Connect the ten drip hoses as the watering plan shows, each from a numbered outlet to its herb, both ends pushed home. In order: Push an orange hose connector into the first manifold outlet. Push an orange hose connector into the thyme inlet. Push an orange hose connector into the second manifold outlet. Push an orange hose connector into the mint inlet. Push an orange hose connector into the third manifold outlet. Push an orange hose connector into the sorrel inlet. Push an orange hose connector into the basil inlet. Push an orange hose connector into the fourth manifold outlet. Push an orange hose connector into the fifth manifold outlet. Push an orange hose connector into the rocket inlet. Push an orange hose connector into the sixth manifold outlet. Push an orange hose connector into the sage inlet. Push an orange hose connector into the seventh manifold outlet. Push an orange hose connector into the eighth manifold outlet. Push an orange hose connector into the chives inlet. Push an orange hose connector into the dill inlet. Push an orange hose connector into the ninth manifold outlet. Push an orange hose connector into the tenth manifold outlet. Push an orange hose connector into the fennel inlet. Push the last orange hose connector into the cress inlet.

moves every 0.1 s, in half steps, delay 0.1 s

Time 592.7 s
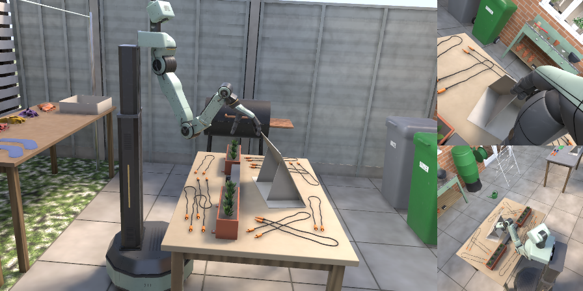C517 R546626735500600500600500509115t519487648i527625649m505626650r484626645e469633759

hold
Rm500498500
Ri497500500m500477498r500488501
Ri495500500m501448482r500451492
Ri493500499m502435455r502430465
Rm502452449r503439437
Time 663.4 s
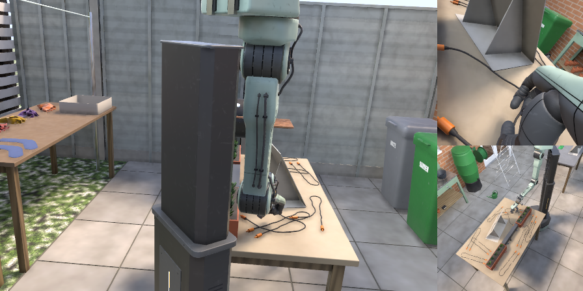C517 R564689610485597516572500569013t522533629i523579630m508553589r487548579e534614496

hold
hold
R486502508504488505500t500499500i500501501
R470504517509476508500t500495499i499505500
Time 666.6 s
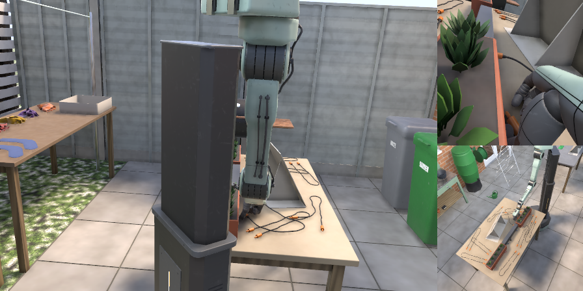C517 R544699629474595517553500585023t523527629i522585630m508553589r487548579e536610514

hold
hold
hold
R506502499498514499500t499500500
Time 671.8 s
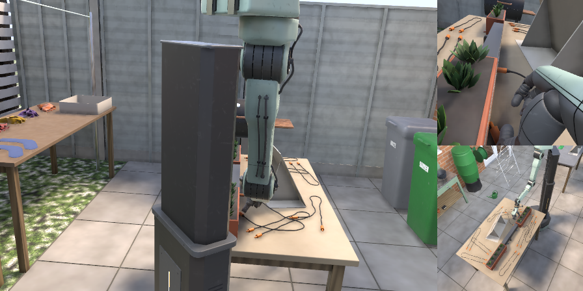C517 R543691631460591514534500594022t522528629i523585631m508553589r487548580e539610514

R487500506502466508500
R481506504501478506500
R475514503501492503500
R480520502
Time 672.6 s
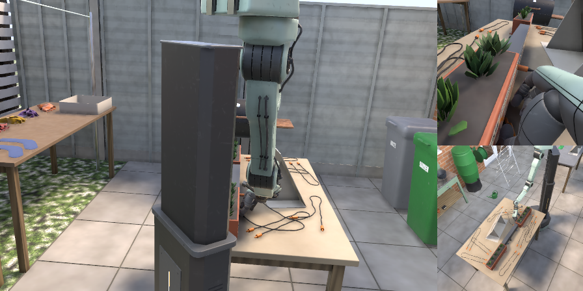C517 R537696631453588507515500599022t523527629i523585631m508553589r487548580e543605525

R505506503496508476500
R505502503495510471500
R506502502495514473500
R511504502498522485500
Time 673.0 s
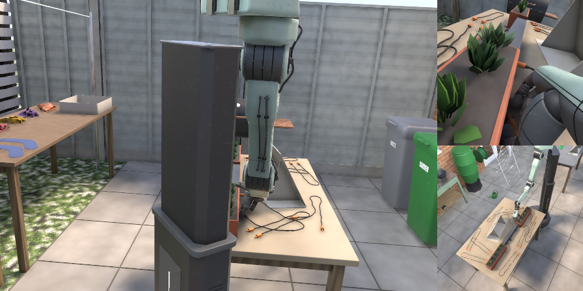C517 R539698632469595506521500598022t522527629i523585631m508553589r487548580e540606523

R514506504499532494500
R517506503500536500500
R517504503500536500500
R516504501500536500500
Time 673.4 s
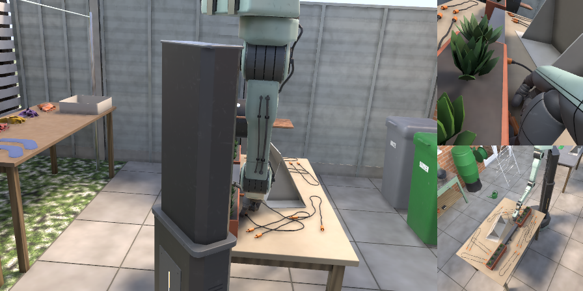C517 R543699633475596512544500590022t522527629i523585631m508553589r487548580e537608520

R513502501501536498500
R513502501501536498500
R514500500498536499500
R513500499498536499500
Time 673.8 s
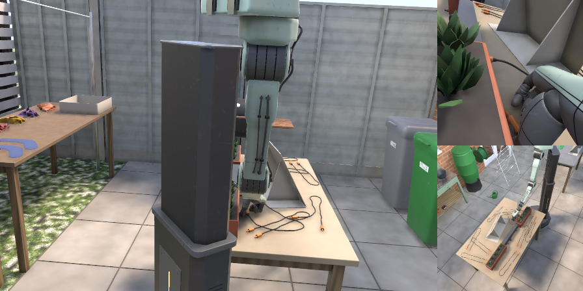C517 R546699633479596519566500575022t522527629i523585630m508553589r487548580e535608520

R514502500500540500500
R516500501500544500500
R517500499500546500500
R517500496500544500500
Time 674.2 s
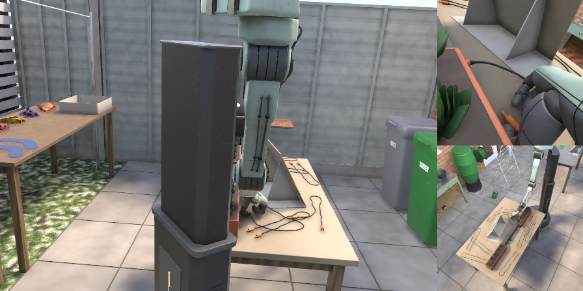C517 R550699633486596524586500550022t522527629i523585630m508553589r487548580e532607523

R509500496499532497500
hold
R500500500
hold
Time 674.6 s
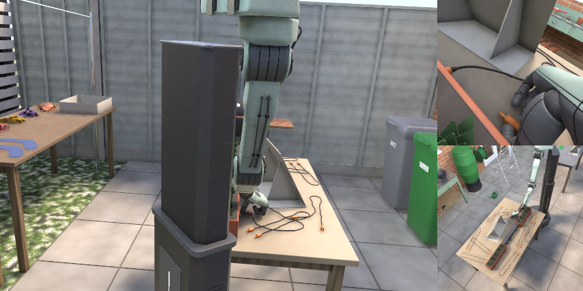C517 R552699633491596526594499533022t522527629i523585630m508553589r487548580e531605528

hold
hold
R503500495499506502500
R506500490499512502500
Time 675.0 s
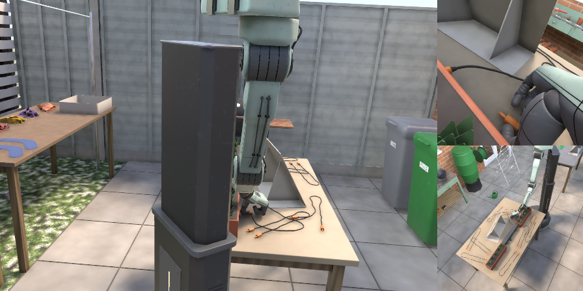C517 R552699633491596526594500533022t522527629i523585630m508553589r487548580e531604528

R507500488500514500500
R506500490500512500500
R503500495500508500500
R501500498
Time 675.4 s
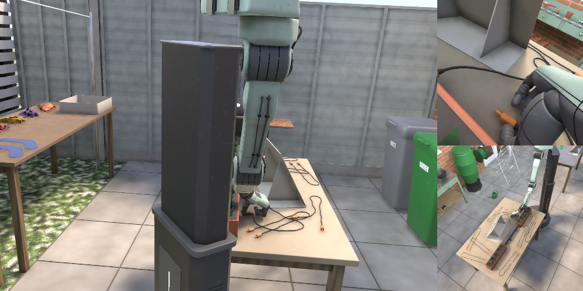C517 R554699631493596527597500524022t522527629i523585630m508553589r487548580e530604528

hold
hold
hold
Rt500504500i500497500
Rt500505500i500495500
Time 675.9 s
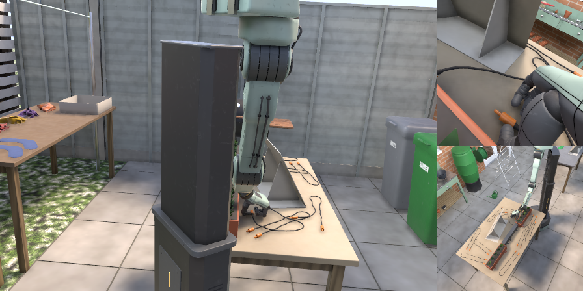C517 R554699631494596527597500523022t522527629i523585630m508553589r487548580e530604528

hold
Rt500503500i501495500
Ri501495500
Ri501495500
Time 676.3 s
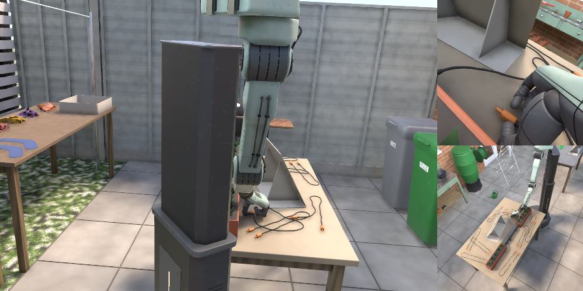C517 R554699631494596527597500523014t522532629i523579630m508553589r487548580e530604528

Rt500502500i500495500
Rt500503500i500495500
Rt500504500i500495500
Rt500504500i501495500
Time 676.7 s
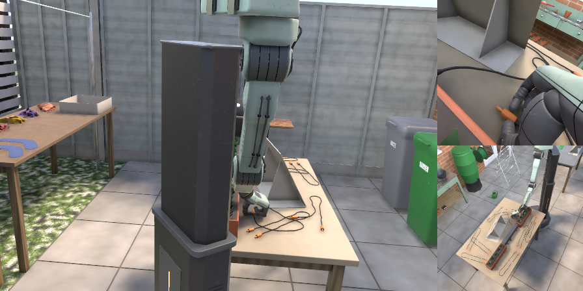C517 R554699631494596527597500523009t522535629i524572631m508553589r487548580e530604528

Rt500504500i501495500
Rt500499500i500498500
Rt500502498i500498498r500500499
Rt501505497i501495497m500500496r500500497
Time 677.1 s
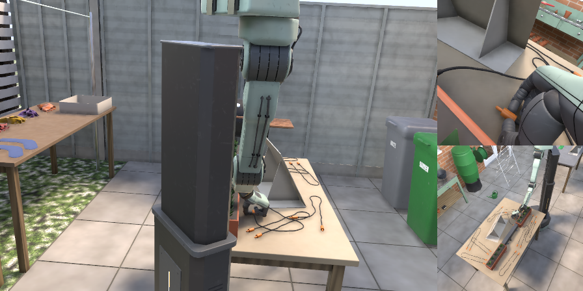C517 R554699631494596527597500523005t522537629i524569631m508553589r487548580e530604528

Rt501509496i502493496r500500496
Rt501507497
R500498500t501509497i501492497m500500496r500500496
R500494500
